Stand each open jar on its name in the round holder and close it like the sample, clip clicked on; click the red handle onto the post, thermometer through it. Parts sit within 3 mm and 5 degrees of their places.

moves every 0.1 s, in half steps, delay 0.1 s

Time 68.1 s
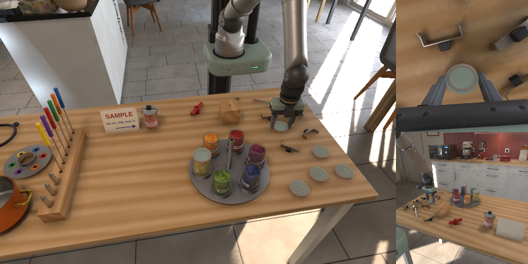C544 R579665420500600500600500498056e568538478

R447434479
R438428475
R433428473e470476518
R430432469
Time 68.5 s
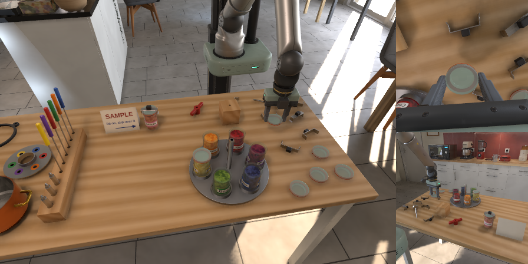C544 R568651416500600500600500498056e560532482

R422444465
R415460463
R410476461
R408488459
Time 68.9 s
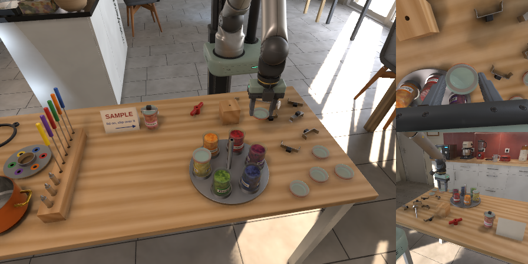C544 R551638408500600500600500498056e553529483

R403496459
R403500459
R406506460
R411512463
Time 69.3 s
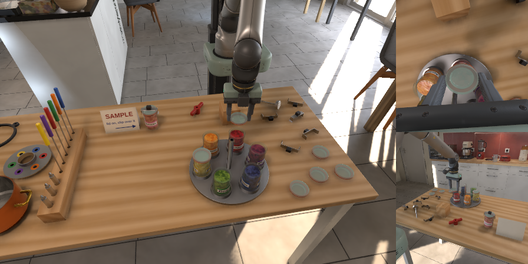C544 R530637399500600500600500498056e544534476

R423518467
R437518471
R457516482
R474510489
